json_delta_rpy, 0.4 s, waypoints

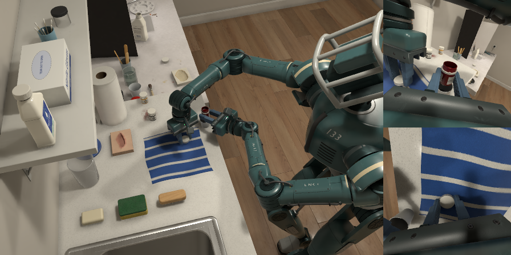R 524 -273 20, -1 0 -100, 92 39 -1, 32. L 426 -332 70, 63 -76 -14, -77 -63 -1, 28. Camera 633 722 1196, -9 -66 -74, -97 21 -7

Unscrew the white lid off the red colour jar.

{"right": {"position": {"x": 0.0, "y": 0.0, "z": -5.0}, "rotation": {"roll": -0.1, "pitch": -0.1, "yaw": 0.1}, "grip": 0.00}, "left": {"position": {"x": -0.1, "y": 0.0, "z": 0.1}, "grip": 0.00}}
